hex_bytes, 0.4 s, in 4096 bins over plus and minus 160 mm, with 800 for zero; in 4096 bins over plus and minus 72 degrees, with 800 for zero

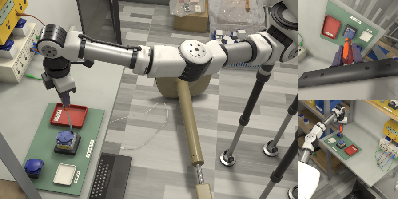R -250 807 631, -6 100 0, 52 3 -86, 22. Base. Camera 1066, 0 79 61, 100 0 0

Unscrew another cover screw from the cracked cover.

8067FE7FE8017F62D7FFF800800800
